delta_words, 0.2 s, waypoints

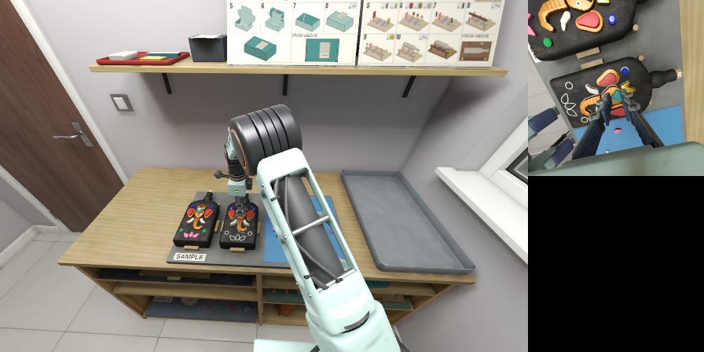R -96 630 541, -1 100 0, 5 0 100, 22. Base. Camera 733, 0 64 77, 100 0 0

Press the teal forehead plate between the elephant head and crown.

R down 1 tipaway 0 open 10
